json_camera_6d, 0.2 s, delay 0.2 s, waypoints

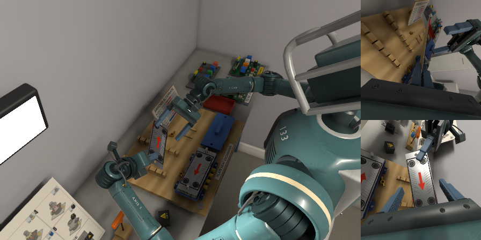R -44 39 991, -64 76 10, -71 -53 -47, 91. L -95 128 940, 51 -13 85, 72 -47 -51, 3. Base. Camera 946, 2 -71 -71
{"right": {"position": [-0.044, 0.039, 0.991], "rotation": [0.304, 0.367, -0.879, -0.705, -0.534, -0.466], "gripper": 0.091}, "left": {"position": [-0.095, 0.128, 0.940], "rotation": [-0.464, -0.874, 0.141, 0.724, -0.467, -0.507], "gripper": 0.003}, "base": [0.000, 0.000, 0.000]}

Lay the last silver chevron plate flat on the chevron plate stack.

{"right": {"position": [-0.043, 0.039, 0.991], "rotation": [0.292, 0.366, -0.884, -0.716, -0.529, -0.455], "gripper": 0.091}, "left": {"position": [-0.093, 0.128, 0.938], "rotation": [-0.471, -0.870, 0.142, 0.715, -0.471, -0.516], "gripper": 0.000}, "base": [0.000, -0.001, 0.000]}
